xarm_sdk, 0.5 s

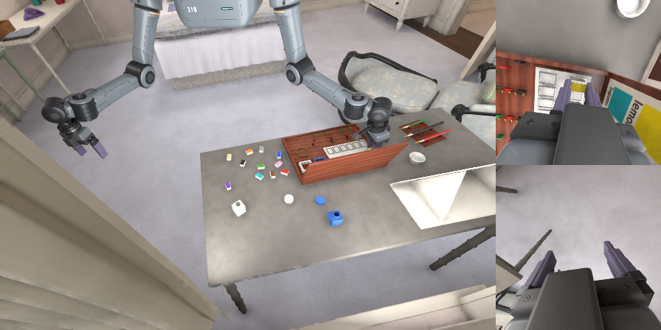R 519 -438 167, 0 0 -100, 0 -100 0, 94. L 219 663 57, -9 20 -98, 91 42 0, 29. Base. Camera 992 375 789, -62 -22 -75, -23 97 -9
right.set_servo_cartesian([519.4, -438.5, 166.8, -180.0, 0.0, 0.0])
right.set_gripper_position(850)
left.set_servo_cartesian([218.9, 663.3, 57.0, -179.9, -12.7, 115.0])
left.set_gripper_position(259)
base.move(0.0, 0.0, 0.0)

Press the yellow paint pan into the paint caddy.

right.set_servo_cartesian([519.2, -438.8, 166.9, -180.0, 0.0, 0.0])
left.set_servo_cartesian([219.2, 663.1, 54.1, -180.0, -12.8, 114.9])
left.set_gripper_position(169)
base.move(-0.2, 0.0, 0.0)
